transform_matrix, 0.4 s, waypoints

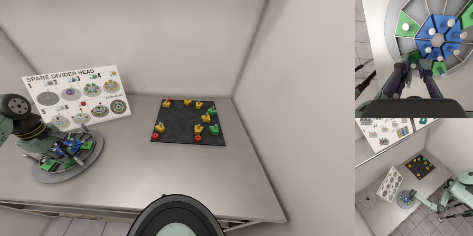R 490 439 73, 0 0 -100, 100 -1 0, 20. Base. Camera 239 -2 507, 73 -2 -68, -2 -100 0
matrix: 0.007 1.000 0.001 0.490 1.000 -0.007 -0.001 0.439 -0.001 0.001 -1.000 0.073; gripper: 0.020
base: 0.000 0.000 0.000

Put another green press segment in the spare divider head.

matrix: 0.007 1.000 0.001 0.500 1.000 -0.007 -0.001 0.400 -0.001 0.001 -1.000 0.122
